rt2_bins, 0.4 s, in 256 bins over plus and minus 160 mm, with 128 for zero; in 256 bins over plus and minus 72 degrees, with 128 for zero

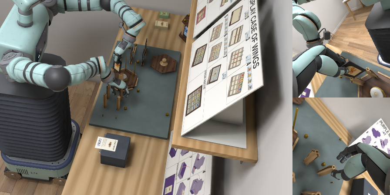R 512 -142 954, 0 1 -100, 100 -7 0, 30, tips 12 18 104, 21 61 106, 6 61 105. L 480 5 1027, -7 2 -100, 44 90 -1, 0, tips 13 -32 105, 21 -43 106, 5 -46 105. Base. Camera 636 -1214 2199, 0 65 -76, 99 10 9

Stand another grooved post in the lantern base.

0 128 128 128 128 128 128 160 128 128 128 128 128 128 128 128 128 129 127 124 128 128 128 255 128 128 128 128 128 128 128 128 128 128 128 128
